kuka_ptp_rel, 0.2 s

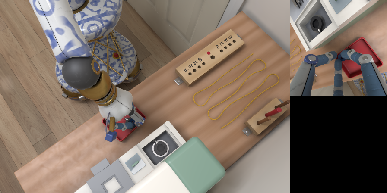R joints 11 26 10 101 22 35 122, 607 48 76, 35 27 -90, -69 -58 -44, 12, tips 0 -12 146, 13 7 146, -14 7 146. Torso joints 399. Base. Camera 754 21 747, -29 12 -95, 38 92 0

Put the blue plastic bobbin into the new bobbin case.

PTP_REL {A1 1.44, A2 1.69, A3 2.02, A4 -5.37, A5 3.47, A6 0.97, A7 -1.89}
GRIP(9.6)
